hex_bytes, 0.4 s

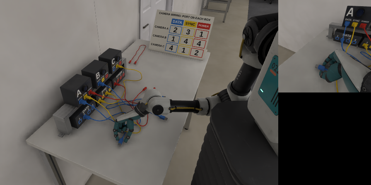R -71 707 578, -16 84 -53, -96 0 29, 11, tips 15 28 124, 15 65 125, 7 44 74, -10 41 66, -21 39 59. Base. Camera 722, 0 62 79, 100 -1 0

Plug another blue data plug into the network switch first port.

7FA80A805800800800E788008247FE8077EC7FF800800800800800800800800800800800800
